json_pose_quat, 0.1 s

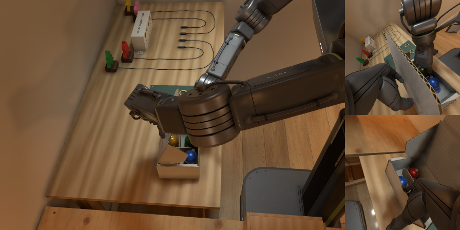R 394 30 77, -34 -8 -94, 80 50 -33, 56, tips 12 -7 104, 12 86 105, 5 36 62, -8 34 55, -18 33 50. L 518 88 187, -12 25 -96, -6 96 26, 25, tips 12 -13 104, 12 -66 105, 5 -37 62, -8 -34 56, -18 -33 50. Base. Camera 344 646 983, 15 -61 -78, -99 -12 -10
{"right": {"position": [0.394, 0.030, 0.077], "rotation": [0.132, -0.487, -0.855, 0.119], "gripper": 0.056, "thumb": [0.012, -0.007, 0.104], "index": [0.012, 0.086, 0.105], "middle": [0.005, 0.036, 0.062], "ring": [-0.008, 0.034, 0.055], "little": [-0.018, 0.033, 0.050]}, "left": {"position": [0.518, 0.088, 0.187], "rotation": [0.056, 0.039, -0.989, -0.130], "gripper": 0.025, "thumb": [0.012, -0.013, 0.104], "index": [0.012, -0.066, 0.105], "middle": [0.005, -0.037, 0.062], "ring": [-0.008, -0.034, 0.056], "little": [-0.018, -0.033, 0.050]}, "base": [0.000, 0.000, 0.000]}

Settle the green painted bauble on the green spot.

{"right": {"position": [0.393, 0.030, 0.067], "rotation": [0.131, -0.487, -0.855, 0.119], "thumb": [0.012, -0.007, 0.105], "index": [0.013, 0.085, 0.105], "middle": [0.005, 0.037, 0.062], "little": [-0.017, 0.033, 0.050]}, "left": {"middle": [0.005, -0.037, 0.063], "little": [-0.018, -0.033, 0.049]}}
